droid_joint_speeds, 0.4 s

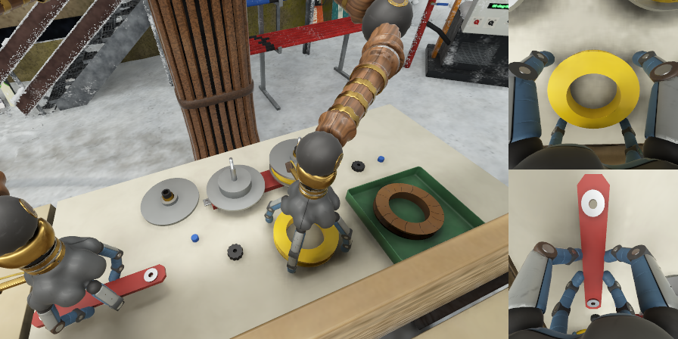R joints 56 89 -115 81 93 -64 -109, 727 -468 66, 0 0 -100, -70 71 0, 52, tips 0 -37 177, 34 3 176, 3 34 176, -34 -3 176. L joints 19 72 -98 74 75 -77 11, 747 20 27, -1 1 -100, -68 73 1, 185, tips 0 102 179, 102 0 179, 0 -102 179, -102 0 179. Torso joints 430. Base. Camera 1024 -192 627, -66 21 -73, 36 93 -6

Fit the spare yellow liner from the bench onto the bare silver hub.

[0.00, 0.00, 0.00, 0.00, 0.00, 0.00, 0.00, 0.81, 0.000, 0.000, 0.000, 0.000, 0.000, 0.000, 0.000, 0.000, 0.000, 0.000, 0.000, 0.000, -0.01, -0.01, -0.01, -0.02, 0.00, 0.01, -0.01, 0.20, 0.000, -0.019, 0.000, -0.028, 0.000, 0.000, 0.000, 0.027, 0.000, 0.028, 0.001, 0.000, 0.000, 0.000, 0.000, 0.000]
